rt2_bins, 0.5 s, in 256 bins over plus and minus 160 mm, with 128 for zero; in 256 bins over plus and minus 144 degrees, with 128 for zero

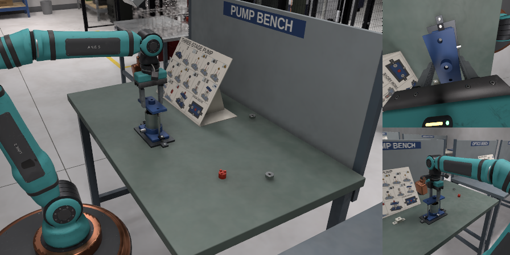R 439 -59 141, 0 0 -100, -100 9 0, 59. Camera -152 -1163 694, 51 72 -47, 82 -57 0

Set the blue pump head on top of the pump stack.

0 128 129 114 128 128 128 142
